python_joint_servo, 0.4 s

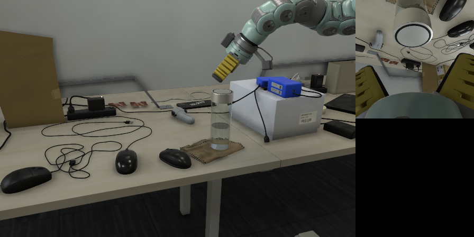R joints -31 -6 26 36 32 -26 33, 492 175 238, 45 34 -82, -62 79 -2, 87. Torso joints 777. Camera -242 732 437, 82 -46 -35, -49 -87 0
arm.servo_j([-0.537, -0.103, 0.456, 0.628, 0.558, -0.458, 0.578])
arm.gripper.move(0.087)
torso.move(0.777)

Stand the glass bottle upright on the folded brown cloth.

arm.servo_j([-0.581, -0.109, 0.455, 0.615, 0.532, -0.444, 0.589])
torso.move(0.807)
